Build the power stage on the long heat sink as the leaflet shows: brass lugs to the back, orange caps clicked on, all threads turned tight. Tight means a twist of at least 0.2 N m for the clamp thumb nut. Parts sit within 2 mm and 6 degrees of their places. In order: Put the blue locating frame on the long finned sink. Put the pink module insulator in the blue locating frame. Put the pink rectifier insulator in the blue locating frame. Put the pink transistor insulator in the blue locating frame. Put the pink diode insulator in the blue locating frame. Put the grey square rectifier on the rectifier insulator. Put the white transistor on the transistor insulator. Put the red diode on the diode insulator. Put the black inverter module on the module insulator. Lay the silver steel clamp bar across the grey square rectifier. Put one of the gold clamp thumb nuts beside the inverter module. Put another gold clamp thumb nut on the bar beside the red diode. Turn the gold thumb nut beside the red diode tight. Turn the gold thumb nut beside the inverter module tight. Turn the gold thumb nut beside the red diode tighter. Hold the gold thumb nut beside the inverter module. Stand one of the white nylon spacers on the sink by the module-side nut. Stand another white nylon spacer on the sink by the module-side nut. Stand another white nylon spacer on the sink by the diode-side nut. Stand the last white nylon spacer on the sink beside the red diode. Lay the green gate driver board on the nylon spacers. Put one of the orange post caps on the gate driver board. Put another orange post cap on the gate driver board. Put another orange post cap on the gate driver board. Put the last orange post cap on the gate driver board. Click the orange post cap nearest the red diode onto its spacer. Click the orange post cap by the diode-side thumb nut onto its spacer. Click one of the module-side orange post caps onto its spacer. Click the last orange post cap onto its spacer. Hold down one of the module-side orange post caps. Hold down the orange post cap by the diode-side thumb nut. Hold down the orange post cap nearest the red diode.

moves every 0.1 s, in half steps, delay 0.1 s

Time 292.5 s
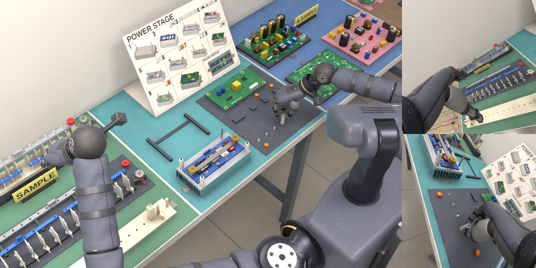C548 R571824560500600500401500511000t514536624i516558625m506544572r490540563l479539557e667775526 L427746439500600500578500437096t515512623i521394624m504394625r487393622l472396602e462745362

R498458499t502506499i500496499m500500497l500500498
R495440497i501495499m500500497r500500497l500500498
R486424493m500500497l500500498
R470412485m500500497r499501498l500501498e476484518
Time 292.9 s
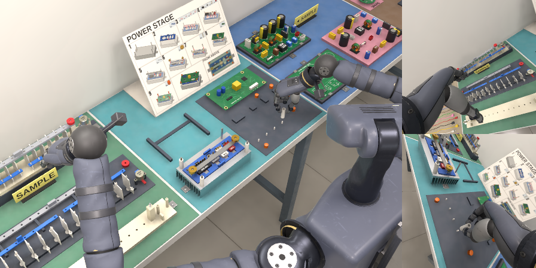C548 R570813560500600500401500511001t515536624i516559625m507544568r491540560l479540554e666772527 L427746439500600500578500437096t515512623i521394624m504394625r487393622l472396602e462745362

R448416471
R427434462
R411460454
R404480451
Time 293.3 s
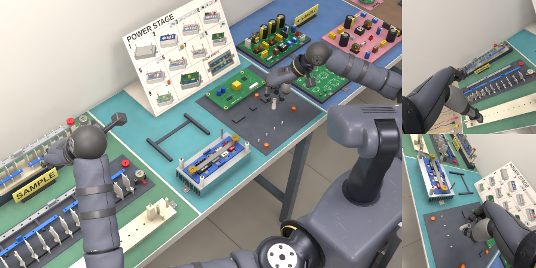C548 R555798552500600500401500511001t515536624i516559625m507544566r490541559l478541553e653773533 L427746439500600500578500437096t515512623i521394624m504394625r487393622l472396602e462745362

R401494450
R401500448
R403500449
R408500452
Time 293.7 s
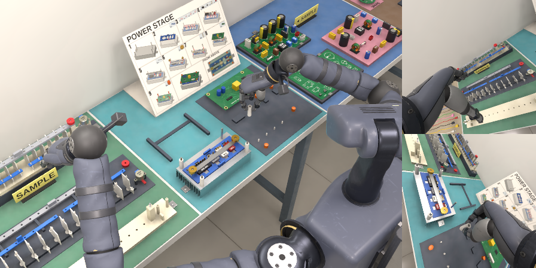C548 R537798543500600500401500511001t515536624i516559625m507544566r490541559l478541553e638776536 L427746439500600500578500437096t515512623i521394624m504394625r487393622l472396602e462745362

R418500458
R432500465
R453506474
R472510484
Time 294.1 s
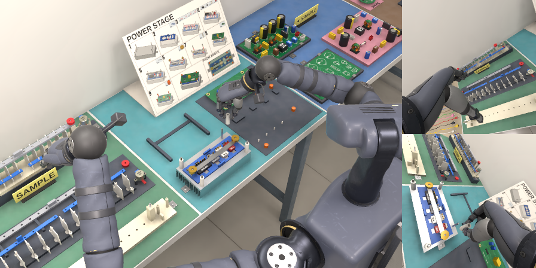C548 R520798534500600500401500511001t515536624i516559625m507544566r490541559l478541553e618778536 L427746439500600500578500437096t515512623i521394624m504394625r487393622l472396602e462745362

R486512491
hold
Rt502506498m500500499r500501499
hold
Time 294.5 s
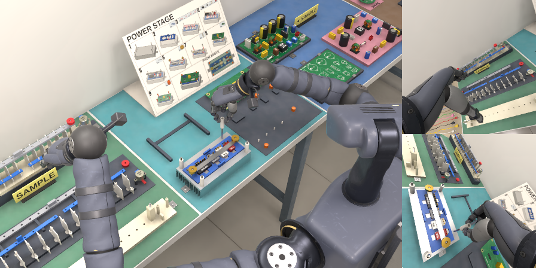C548 R518800533500600500401500511001t515536624i516559625m507544566r490541559l478541553e617779536 L427746439500600500578500437096t515512623i521394624m504394625r487393622l472396602e462745362

R500500500
R500502500500500502500
R502506500501500506500
R504506499501500506500
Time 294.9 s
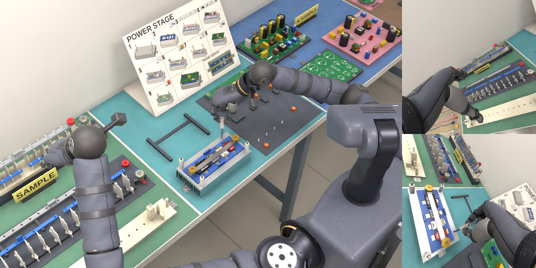C548 R518800533498600501401498511001t515536624i516559625m507544565r490542558l478541553e618780536 L427746439500600500578500437096t515512623i521394624m504394625r487393622l472396602e462745362

hold
R500502502
R500506502
R500510500
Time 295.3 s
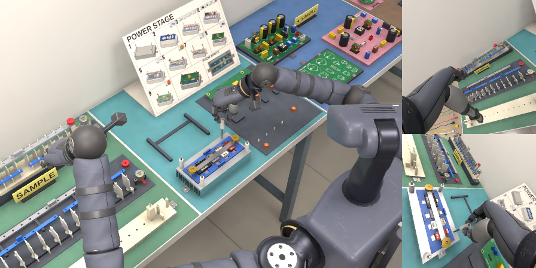C548 R518801533497600501401497511001t515536624i516559625m507544565r490542558l478541553e619780535 L427746439500600500578500437096t515512623i521394624m504394625r487393622l472396602e462745362

R500510500
R500508500
hold
hold
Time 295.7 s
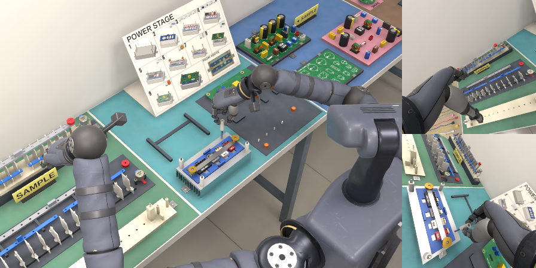C548 R518803533497600501401497511001t515536624i516559625m507544565r490542558l478541553e619781535 L427746439500600500578500437096t515512623i521394624m504394625r487393622l472396602e462745362

hold
R500510500
R500522500e508504498
R502532500
R502536500
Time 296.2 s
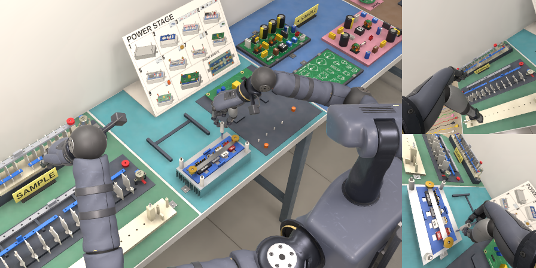C548 R518807533497600501401497511001t515536624i516559625m507544565r490542558l478541553e620782535 L427746439500600500578500437096t515512623i521394624m504394625r487393622l472396602e462745361

R500534500
R500528500
R500520500
R500514500
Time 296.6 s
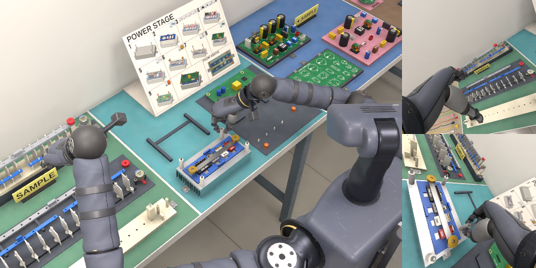C548 R518813533497600501401497511001t515536624i516559625m507544565r490542558l478541553e621785534 L427746439500600500578500437096t515512623i521394624m504394625r487393622l472396602e462745361

R500508500
R500502500
hold
hold
hold
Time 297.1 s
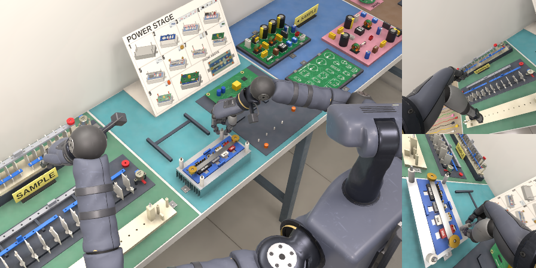C548 R518814533497600501401497511001t515536624i516559625m507544565r490542558l478541553e621785533 L427746439500600500578500437096t515512623i521394624m504394625r487393622l472396602e462745361

Rt502504499i500496499
Rt501501500i500499500
Rt500499500i500501500
Rt499498500i500502500
Rt500497500i500503500
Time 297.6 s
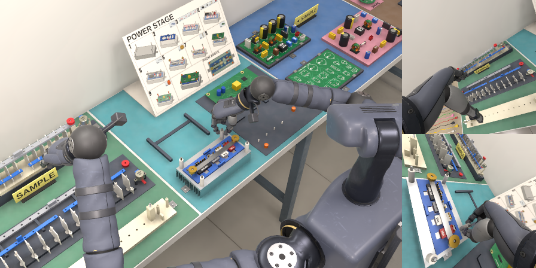C548 R518814533497600501401497511003t516534625i516560626m507544565r490542558l478541553e621785533 L427746439500600500578500437096t515512623i521394624m504394625r487393622l472396602e462745361

Rt500496500i500504500
Rt500489500i500510500m500499503r500500502l500500502
Ri499509500m500499505l500500503
Rm500500504r500499506l500499503
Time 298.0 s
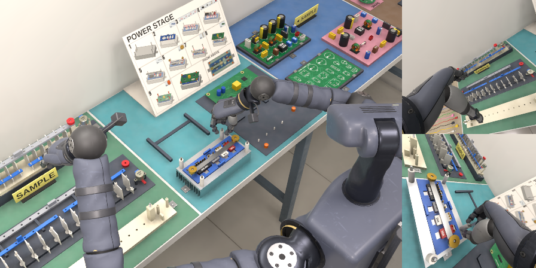C548 R518814533497600501401497511010t516529625i516565626m507544566r490542558l478541553e621785534 L427746439500600500578500437096t515512623i521394624m504394625r487393622l472396602e462745361

Rm500500506l500500503
Rr500499505
Rr500500502l500500502
R500498500r500500502
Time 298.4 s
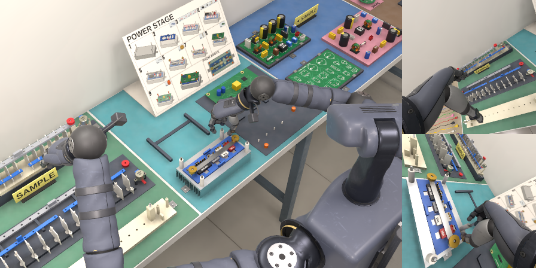C548 R518814533497600501401497511020t515522624i515572626m507543573r490540565l478540557e621785534 L427746439500600500578500437096t515512623i521394624m504394625r487393622l472396602e462745361

R500486500
R500470502l501500501
R501452506500506500500
R504444517500512500500
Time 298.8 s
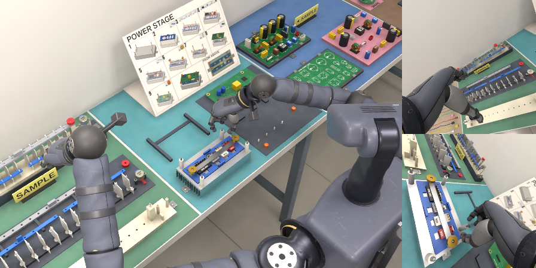C548 R518810533497600501401497512020t515522624i515572626m507543574r490541566l478540559e620783534 L427746439500600500578500437096t515512623i521394624m504394625r487393622l472396602e462745361

R513456552500520500500l500499501
R521478587500526498500
R523494605500528498500
R524500607500526500500
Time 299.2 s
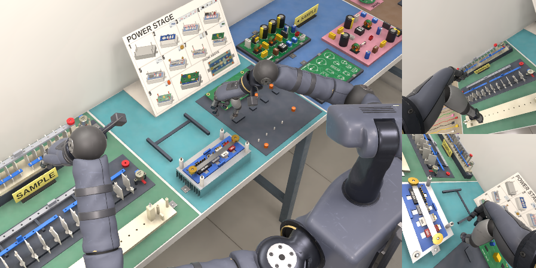C548 R521802546498600501404498527020t515522624i515572626m507543574r490541566l478539560e622779536 L427746439500600500578500437096t515512623i521394624m504394625r487393622l472396602e462745361

R524498607500526500500
R523498605500528500500
R523500605500528498500
R523502605500526498500e489478507
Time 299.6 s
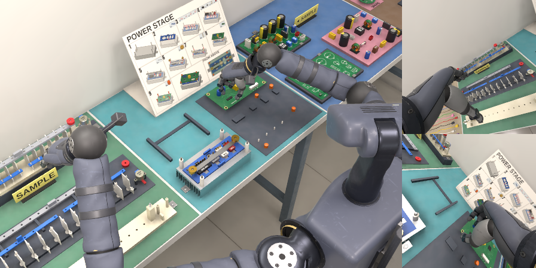C548 R525802566498600501410498543020t515522624i515572626m507543574r490541566l478539560e622777537 L427746439500600500578500437096t515512623i521394624m504394625r487393622l472396602e462745361

R523506605500526500500
R523516604502528500500
R520534590501526498500
R516550574500524500500
